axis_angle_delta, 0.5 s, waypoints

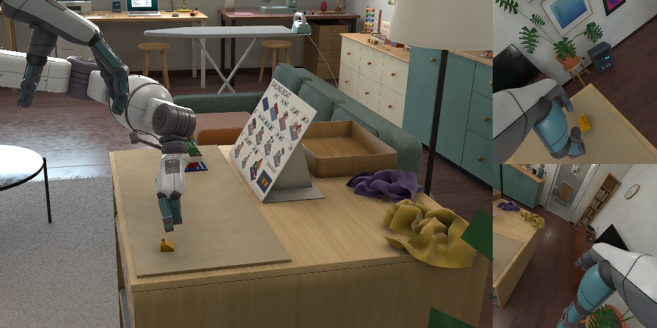R 632 -366 486, -1 0 -100, 100 0 -1, 119, tips 21 -14 152, 30 130 154, 6 130 155. L 714 68 67, 0 1 -100, -17 99 1, 23, tips 24 -28 133, 25 -89 135, 9 -54 93. Base. Camera 909 -1314 736, -1 94 -35, 100 2 2

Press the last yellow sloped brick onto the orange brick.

right position: 0.0 0.0 0.0; thumb: 0.0 0.0 0.0
left position: -0.3 -0.9 -2.4; rotation: -0.03 -0.06 -1.00 0.4; gripper: 2.3; thumb: 0.0 0.0 0.0; index: 0.0 0.0 0.0; middle: 0.0 0.0 -0.1
base: 0.0 0.0 0.0
